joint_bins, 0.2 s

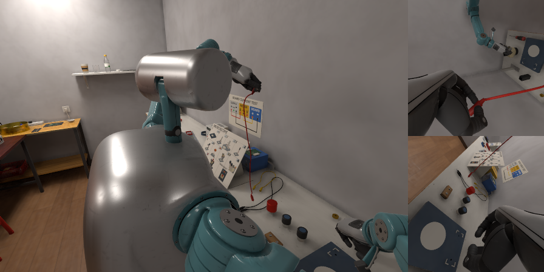R joints 73 68 -73 119 78 -48 -29, 476 -230 203, 32 -10 -94, 30 96 0, 8, tips 17 30 107, 18 63 108, 6 44 74. L joints 150 58 -91 116 113 -60 -38, 426 158 592, 77 0 -64, -1 100 0, 1, tips 18 -35 107, 18 -56 108, 6 -45 63. Torso joints 308. Base. Camera -37 -414 698, 38 85 -36, 91 -41 -4

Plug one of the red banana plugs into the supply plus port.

128 128 128 128 128 128 128 21 128 128 128 128 128 128 128 128 128 128 128 128 128 129 128 127 0 128 128 128 128 128 128 128 128 128 128 125 138 127
